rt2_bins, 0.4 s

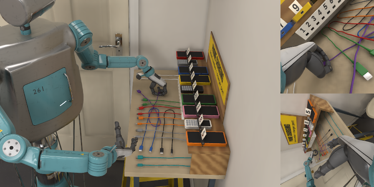R 432 125 201, -59 78 21, 35 48 -80, 96, tips 15 -12 123, 21 106 124, 4 106 125. L 180 644 -5, 4 -6 -100, -85 -53 0, 0, tips 18 -38 106, 19 -53 107, 7 -44 71. Base. Camera 1148 -593 1072, -55 62 -56, 74 67 0

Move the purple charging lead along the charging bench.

0 128 128 128 128 128 128 0 128 128 128 128 128 128 128 128 128 125 128 140 128 128 138 255 128 128 128 128 128 128 128 128 128 128 128 128
